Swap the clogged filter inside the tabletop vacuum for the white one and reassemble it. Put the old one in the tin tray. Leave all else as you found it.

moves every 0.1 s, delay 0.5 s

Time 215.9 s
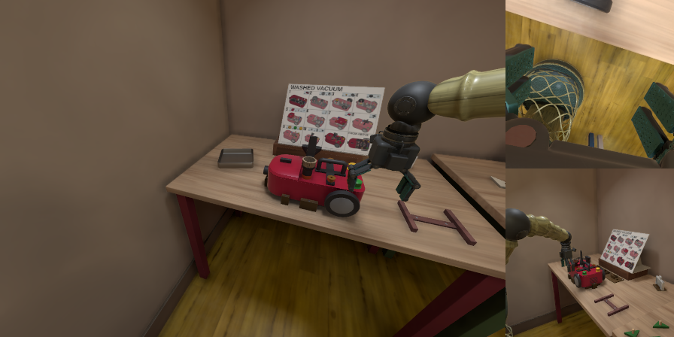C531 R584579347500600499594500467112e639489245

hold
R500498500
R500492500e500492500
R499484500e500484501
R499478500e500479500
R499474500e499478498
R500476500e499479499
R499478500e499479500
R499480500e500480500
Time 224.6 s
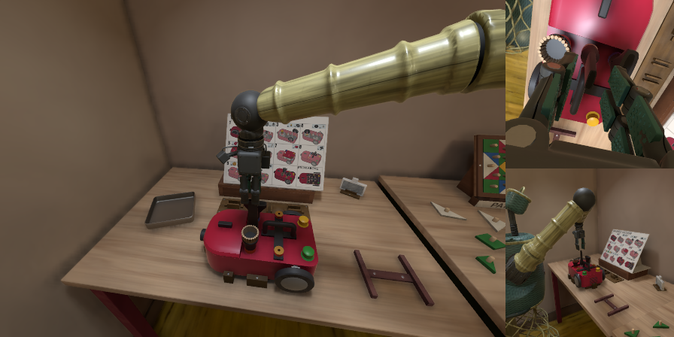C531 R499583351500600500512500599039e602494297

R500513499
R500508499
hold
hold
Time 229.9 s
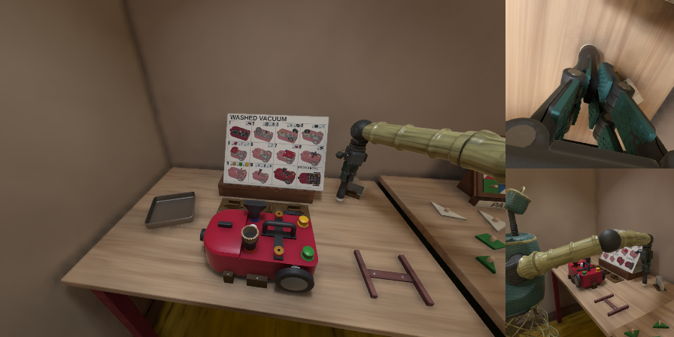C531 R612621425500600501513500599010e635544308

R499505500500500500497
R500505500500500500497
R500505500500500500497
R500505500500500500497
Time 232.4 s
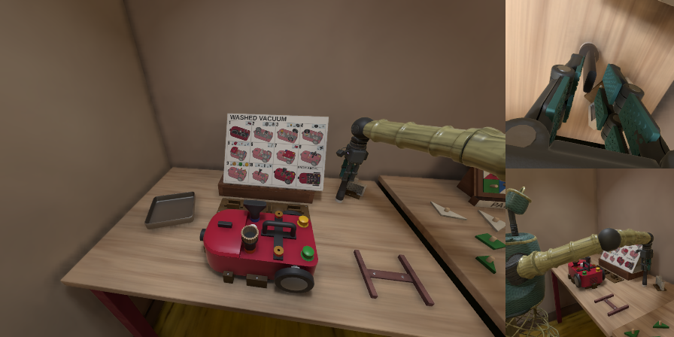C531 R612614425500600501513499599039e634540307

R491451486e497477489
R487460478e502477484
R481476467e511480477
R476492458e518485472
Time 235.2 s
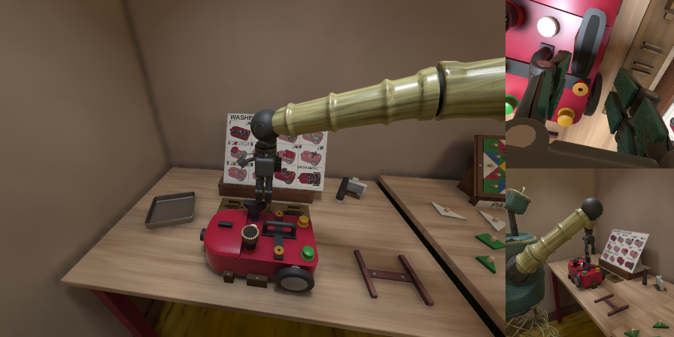C531 R508598368501600500513500599051e606506306

R499506500
R500513500
R501518500500499500500e502509506
R500519500
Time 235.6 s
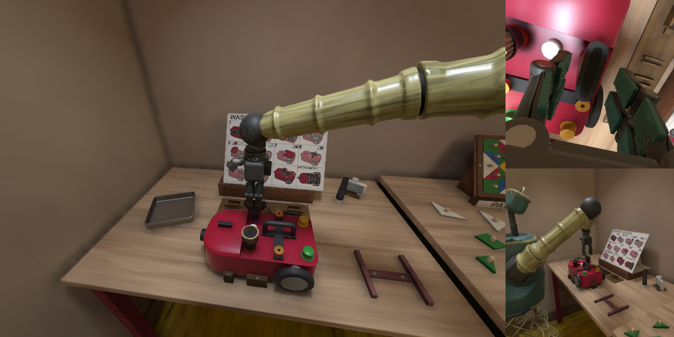C531 R503599367500600500513500599051e601505308

R500519500
R500519500
R500518500
R500515501
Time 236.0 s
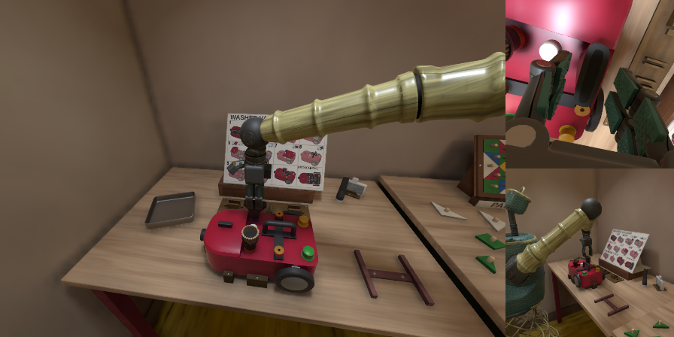C531 R503603367500600500513500599051e601506309

R500508500e502506504
Re504505502
hold
R500500500
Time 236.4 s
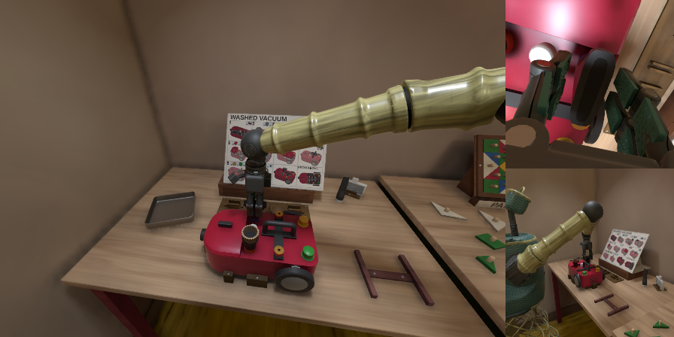C531 R503611367500600500513500599051e600509312

R500500500500500500477
hold
R500500500
hold
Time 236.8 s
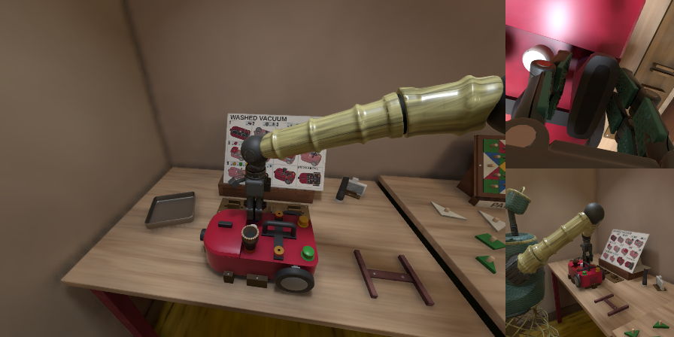C531 R503614367500600500513500599051e600511313

hold
R500500500500500500491
R500500500
hold
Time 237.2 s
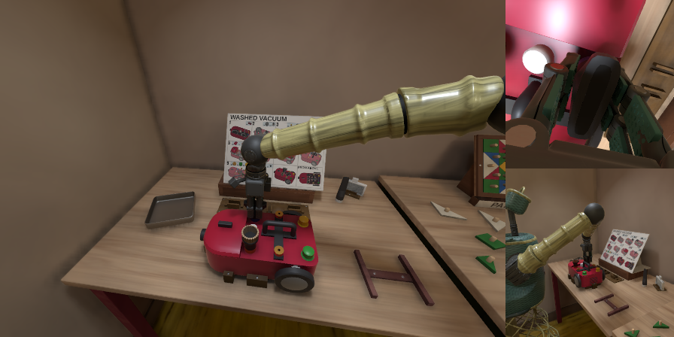C531 R503614367500600500512500599034e601511313

hold
R499489500
R502479501
R515476504
R530480509
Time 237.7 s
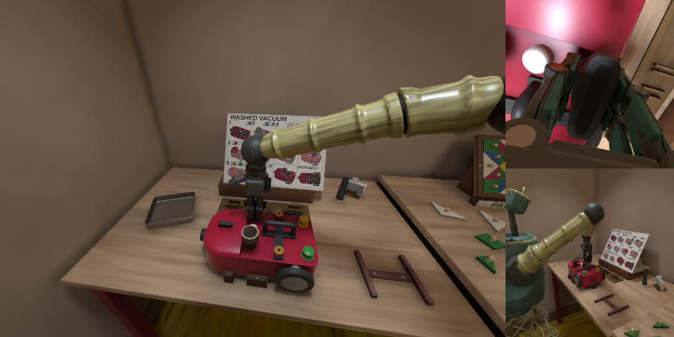C531 R503614367500600500513500599034e601512313

R545489514500500500500e531503485
R549496515e535510487
R550499515e533510486
R550499515e530509486
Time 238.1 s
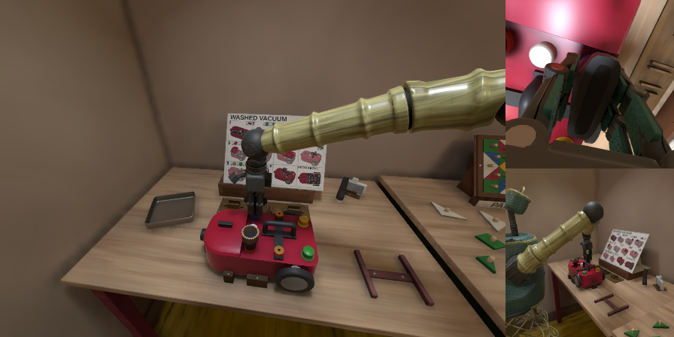C531 R504609367500600500512500599034e601510312

R550501515e528509486
R549504515e526510487
R549508514e525512488
R548510514e523513489
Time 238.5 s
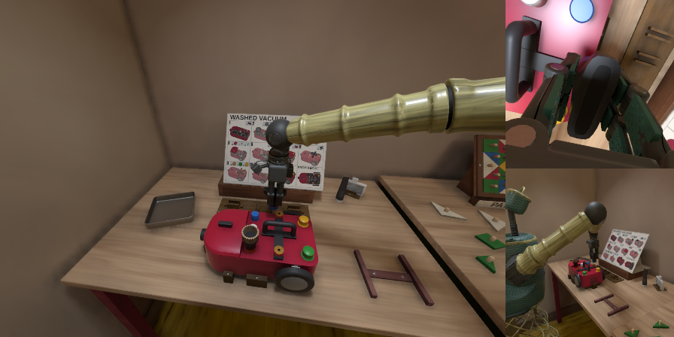C531 R526605374499600500512500599034e617512304

R547515514e521515491
R544521514e519517494
R540529513e517519497
R537534511e515521499
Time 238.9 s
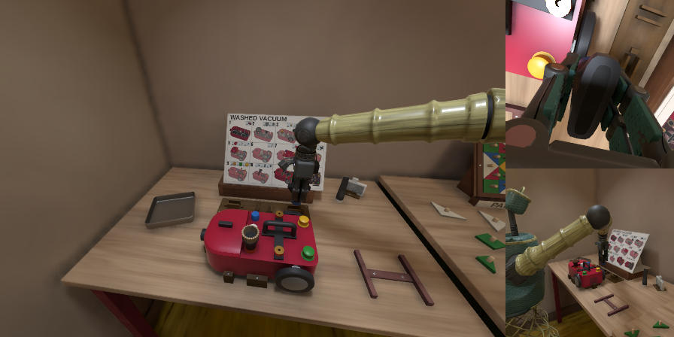C531 R548607380499600500512500599034e629517298

R535536510e514522500
R535537510e513522500
R534537510e511522501
R533535510e510522501
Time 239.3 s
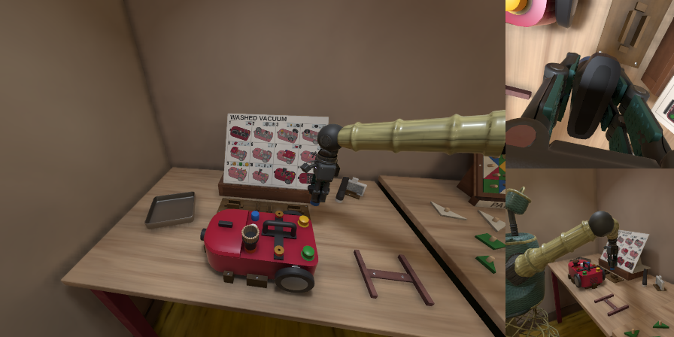C531 R567616386499600500512500599034e638525295

R526530508e508519502
R518525506e505514502
R509518503e502509502
R502511500e500506503
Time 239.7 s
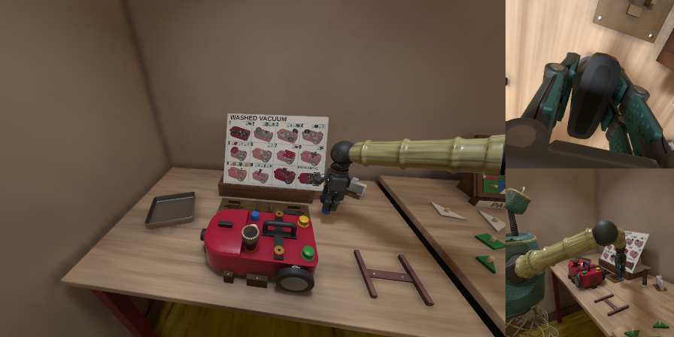C531 R581631390499600500512500599034e643532295

R500504500e500502501
Re500501501
hold
hold
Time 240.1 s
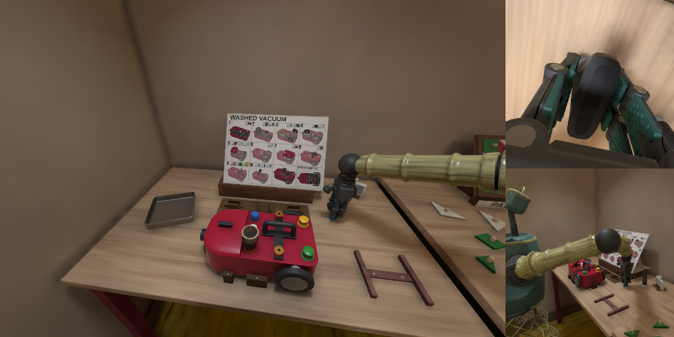C531 R592644393499600500512500599034e647541296

R500500500
hold
hold
hold
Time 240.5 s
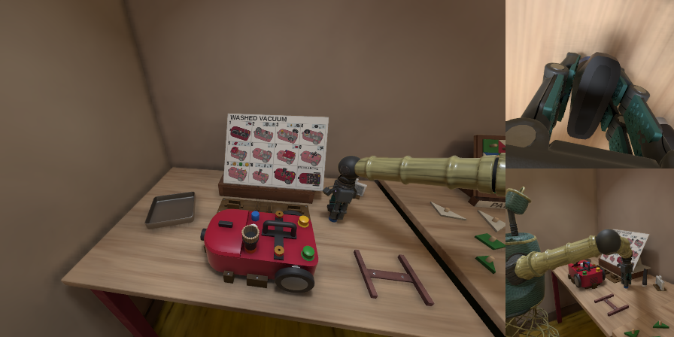C531 R592645393499600500512500599034e647542296

R499500500500500500515
hold
hold
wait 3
R500489500
